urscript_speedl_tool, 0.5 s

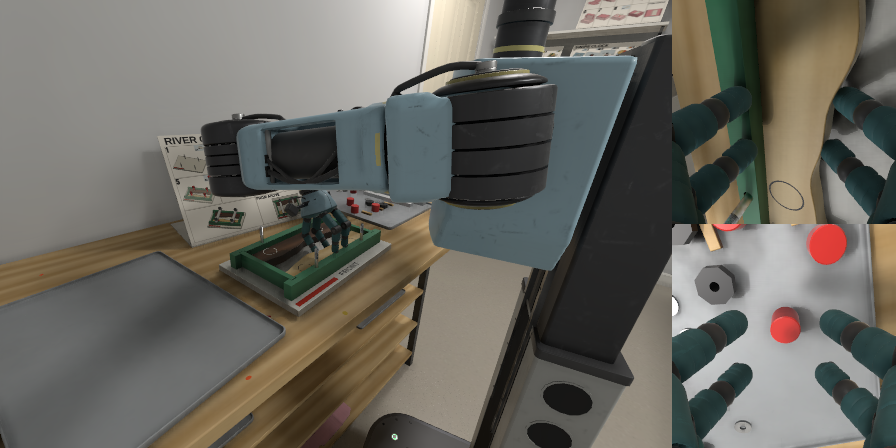R 77 280 1046, 0 100 0, -83 0 -55, 40, tips 19 -28 131, 19 28 131, -19 28 131, -19 -29 131. L 0 324 631, 35 90 -25, -71 43 56, 46, tips 19 36 131, 19 -26 130, -19 -25 130, -19 32 131. Base. Camera 376, 1 39 92, 100 -4 0

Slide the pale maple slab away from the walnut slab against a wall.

speedl(in_tool([0.002, -0.001, 0.105, 0.00, 0.00, 0.00]), a=5) # right
rq_move(163) # right
set_thumb([0.000, 0.000, 0.000]) # right
set_index([0.000, 0.000, 0.000]) # right
set_middle([0.000, 0.000, 0.000]) # right
set_ring([0.000, 0.000, 0.000]) # right
speedl(in_tool([-0.002, -0.034, -0.081, -0.36, 0.02, 0.00]), a=5) # left
rq_move(128) # left
set_thumb([0.000, 0.008, 0.004]) # left
set_index([0.000, -0.019, 0.002]) # left
set_middle([0.000, -0.020, 0.002]) # left
set_ring([0.000, 0.019, 0.002]) # left
set_base([0.000, 0.000, 0.000])
